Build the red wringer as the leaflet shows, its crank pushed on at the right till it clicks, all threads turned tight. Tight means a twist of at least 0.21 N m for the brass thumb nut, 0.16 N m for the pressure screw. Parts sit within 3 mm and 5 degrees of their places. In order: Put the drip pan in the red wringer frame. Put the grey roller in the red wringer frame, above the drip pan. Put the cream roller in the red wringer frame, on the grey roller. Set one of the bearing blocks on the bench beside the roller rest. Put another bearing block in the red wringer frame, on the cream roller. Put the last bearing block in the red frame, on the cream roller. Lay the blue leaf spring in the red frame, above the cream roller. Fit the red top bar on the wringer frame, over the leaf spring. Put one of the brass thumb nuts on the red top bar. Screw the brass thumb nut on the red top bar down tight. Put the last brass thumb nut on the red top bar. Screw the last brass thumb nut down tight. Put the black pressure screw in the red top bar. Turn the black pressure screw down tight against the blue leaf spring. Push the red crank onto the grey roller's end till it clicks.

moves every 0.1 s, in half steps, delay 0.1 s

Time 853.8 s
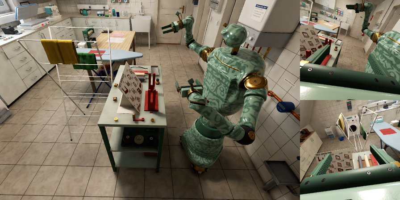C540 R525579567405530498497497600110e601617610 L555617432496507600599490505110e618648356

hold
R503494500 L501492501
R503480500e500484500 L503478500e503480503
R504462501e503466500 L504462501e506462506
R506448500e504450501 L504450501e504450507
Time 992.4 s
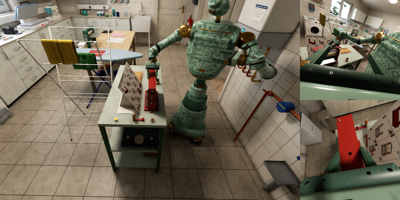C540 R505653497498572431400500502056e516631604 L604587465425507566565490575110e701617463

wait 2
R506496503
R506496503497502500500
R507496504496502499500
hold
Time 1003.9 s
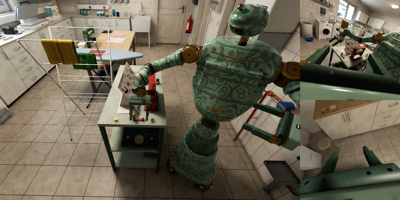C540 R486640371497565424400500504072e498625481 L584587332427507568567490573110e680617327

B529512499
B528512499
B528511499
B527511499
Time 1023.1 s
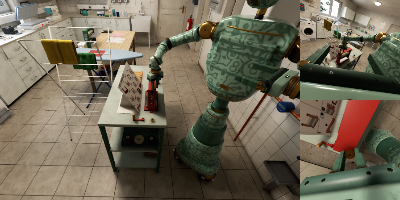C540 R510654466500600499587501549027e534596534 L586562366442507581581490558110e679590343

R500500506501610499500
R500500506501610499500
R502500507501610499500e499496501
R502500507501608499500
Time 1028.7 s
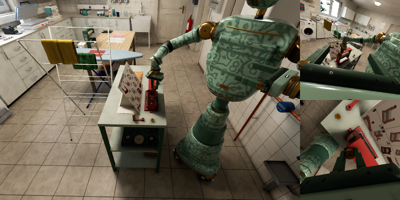C540 R510655467500600499409501542025e536601534 L586562366442507581581490558110e679590343

R499500501499508501500
R499500501499544501500
R499500501500584500500e497496500
R499500501500604500500
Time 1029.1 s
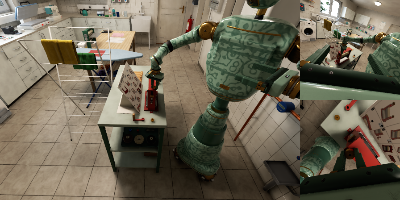C540 R510655467500600499415501553025e536600534 L586562366442507581581490558110e679590343

R499500501500608500500
R499500501500608500500e497494500
R497500503500608500500
R497500503500608500500
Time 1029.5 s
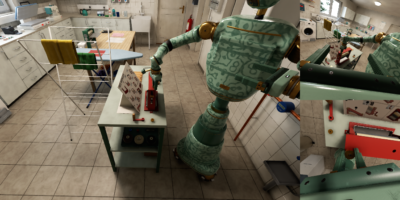C540 R510655466500600499476501597025e536599534 L586562366442507581581490558110e679590343

R497500503500606500500
R497500503500608500500e497496500
R497500503500608500500
R499500504500608500500
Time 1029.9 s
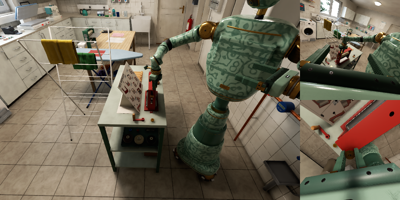C540 R510655466500600499552501586025e535597534 L586562366442507581581490558110e679590343

R499500504500608500500
R499500504500608500500e499494501
R499500504500608500500
R500500506500608500500
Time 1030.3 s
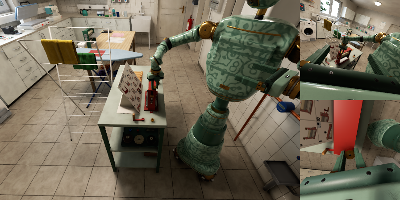C540 R510655466500600500597500524025e534596534 L586562366442507581581490558110e679590343

R500500506500608500500
R500500506500608500500e499496501
R500500506500608500500
R500500506500608500500
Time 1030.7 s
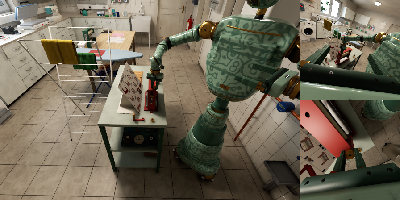C540 R509655466500600500586500448025e533594534 L586563366442507581581490558110e679590343

R502500504500608500500
R502500504500608500500
R502500504500608500500e500498503
R502500504500608500500
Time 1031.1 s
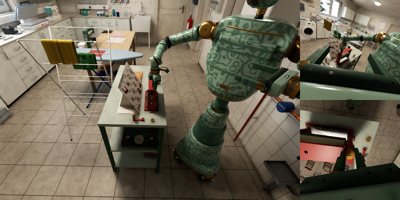C540 R509655466500600499524499403025e532593534 L586562366442507581581490558110e679590343

R502500504500608500500
R503500503500608500500
R503500503500600500500
R501500501500564500500
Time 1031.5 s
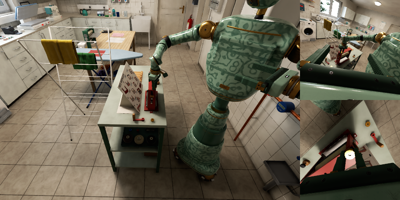C540 R509655466500600499448500415025e532592535 L586562366442507581581490558110e679590343

hold
hold
hold
R501500501500500500515
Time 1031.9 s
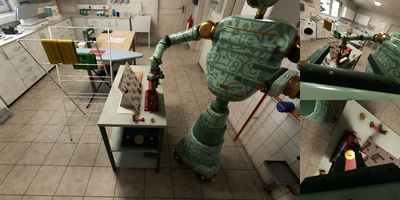C540 R509655467500600499426500433025e532591535 L586562366442507581581490558110e679590343

hold
hold
hold
R500500500500478500500
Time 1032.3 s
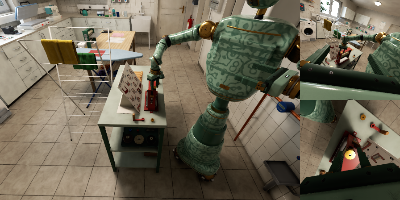C540 R509655467500600499426500433040e532591535 L586562366442507581581490558110e679590343

R500500500500436500500e504508501
R500498500500404500500
R501498501500396500500
R501498501500394500500
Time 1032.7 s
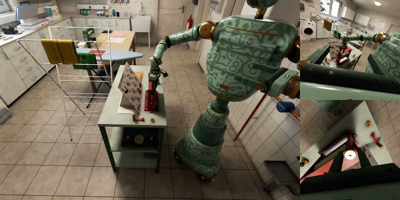C540 R509655467500600499468499405040e532592535 L586562366442507581581490558110e679590343

R500500500500394500500e504510498
R500500500500394500500
R500500500500394500500
R501500501500394500500
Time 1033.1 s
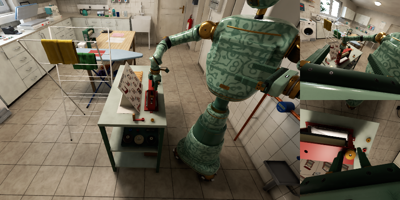C540 R509655467501600499544499410040e533593535 L586562366442507581581490558110e679590343

R501500501500394500500e504510498
R500500500500394500500
R500498500500394500500
R500498500500394500500
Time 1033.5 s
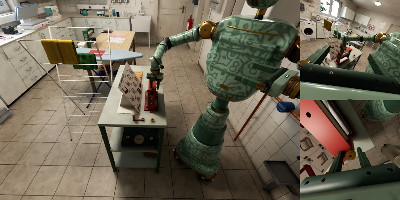C540 R509655467501600500595499468040e533595534 L586562366442507581581490558110e679590343

R500498500500394500500e506510500
R500500500500394500500
R501500501500394500500
R500500503499394501500
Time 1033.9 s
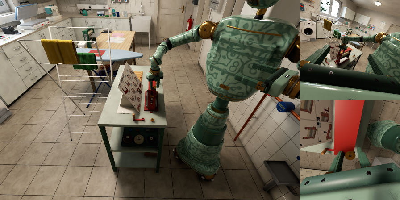C540 R509655467501600500590499544040e534596534 L586562366442507581581490558110e679590343

R500500500499394501500e506508500
R500498500500394500500
R501500501500394500500
R500500500499394501500e506510500
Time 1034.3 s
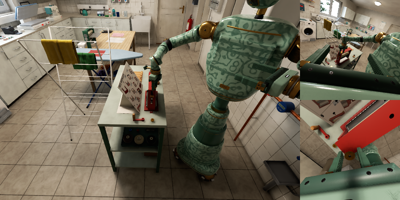C540 R509655467500600500533500595040e535597534 L586562366442507581581490558110e679590343

R500500500499394501500
R501498501500394500500
R500498500500394500500e504510498
R500498500500394500500
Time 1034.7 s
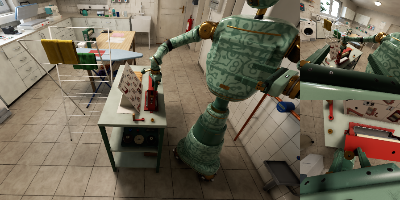C540 R509655467500600499456501590040e536599534 L586562366442507581581490558110e679590343

R501500499500394500500
R500500500499394501500e507510498
R501500501500394500500
R501500501500416500500
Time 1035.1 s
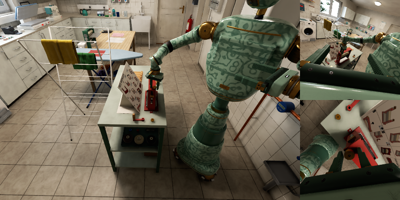C540 R509655467500600499405501533040e537601534 L586562366442507581581490558110e679590343

R501500499500458500500
hold
hold
R501498501
R501498501500500500460
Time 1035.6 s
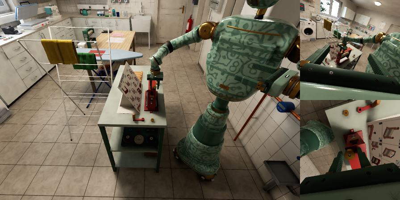C540 R509655466500600499400500505040e537601533 L586562366442507581581490558110e679590343

hold
hold
hold
R500500500500524500500
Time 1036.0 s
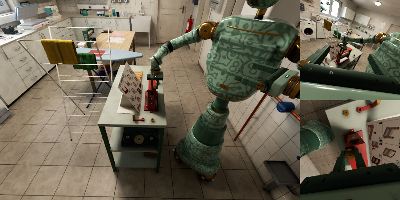C540 R509655467500600499400500505025e537601534 L586562366442507581581490558110e679590343

R499500501500566500500e500500500
R499500501500596500500
R499500501500604500500
R499500501500606500500e496492502
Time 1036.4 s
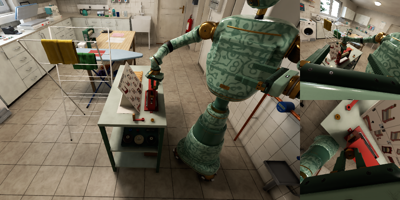C540 R510655467500600499415501553025e537601534 L586562366442507581581490558110e679590343

R499500501500608500500
R499500501500606500500
R497500503500606500500e497494500
R497500503500606500500
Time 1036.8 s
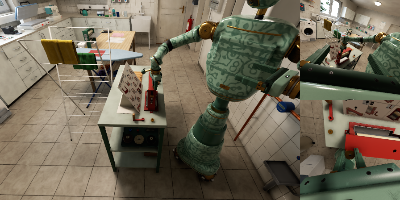C540 R510655466500600499477501597025e536599534 L586562366442507581581490558110e679590343

R497500503500606500500
R497500503500608500500
R497500503500608500500e497496500
R497500503500606500500
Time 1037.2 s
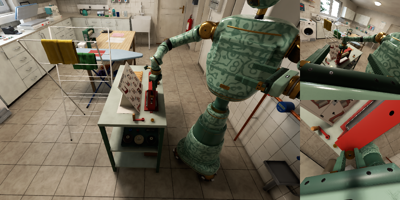C540 R510655466500600499553501585025e535597534 L586562366442507581581490558110e679590343

R497500503500606500500
R499500504500606500500
R499500504500606500500e499496501
R499500504500606500500
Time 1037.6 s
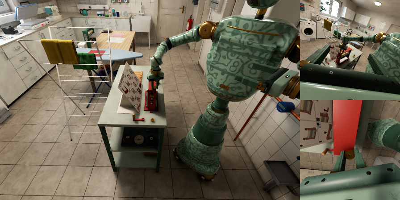C540 R510655466500600500597500523025e534596534 L586562366442507581581490558110e679590343

R499500504500606500500
R499500504500606500500
R500500506500608500500
R500500506500608500500e500496503
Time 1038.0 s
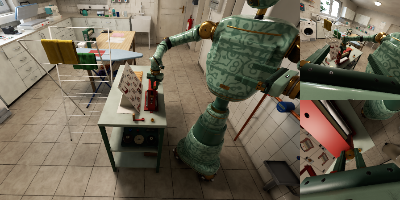C540 R509655466500600500585500447025e533595534 L586562366442507581581490558110e679590343

R500500506500606500500
R502500504500606500500
R502500504500606500500
R502500504500606500500
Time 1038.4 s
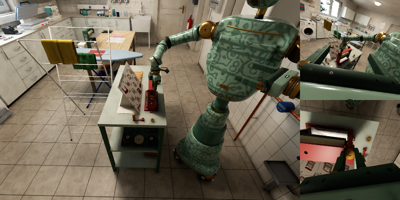C540 R509655466500600499523499403025e533593534 L586562366442507581581490558110e679590343

R500500503500606500500e500498503
R500500503500606500500
R500500503500606500500
R500500503500584500500
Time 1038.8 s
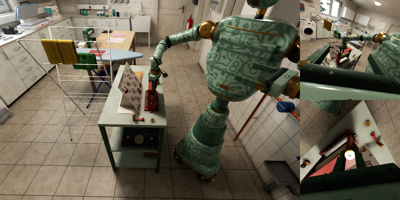C540 R509655466500600499447500415025e532593534 L586562366442507581581490558110e679590343

R500500503500542500500
hold
hold
R500500503500500500515
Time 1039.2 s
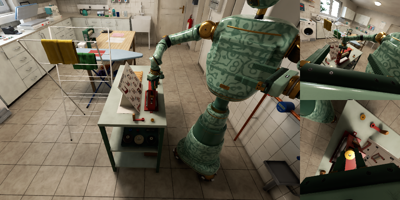C540 R509655466500600499426500433025e532592535 L586562366442507581581490558110e679590343

hold
R500500500
hold
R501500499500494500500
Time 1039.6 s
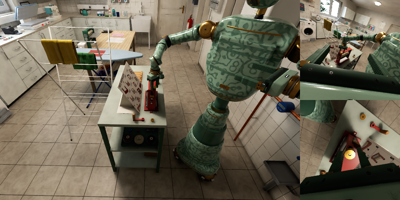C540 R509655467500600499426500433040e532591535 L586562366442507581581490558110e679590343

R501500501500456500500
R501500501499416499500e504508501
R500500500499398499500
R501500499500394500500
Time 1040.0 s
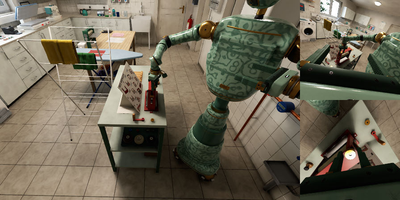C540 R509655467501600499458499409040e532592535 L586562366442507581581490558110e679590343

R500500500500394500500
R500500500500394500500
R500500500500394500500e504510498
R500500500500392500500
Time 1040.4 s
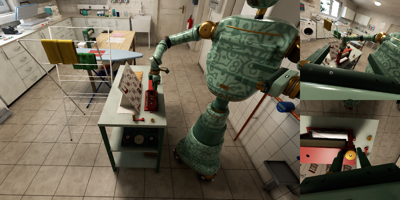C540 R509655467501600500534499406040e532593534 L586562366442507581581490558110e679590343

R500500500500394500500
R500500500500394500500
R500500500500394500500e506510500
R500500500500394500500
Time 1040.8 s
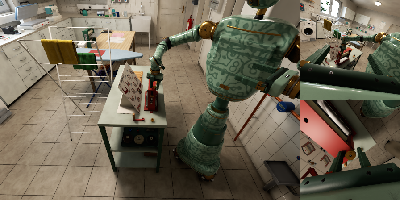C540 R509655467501600500591500458040e533594534 L586562366442507581581490558110e679590343

R500500500500394500500
R500500500500394500500
R501500499500394500500e506510500
R503500500499394499500
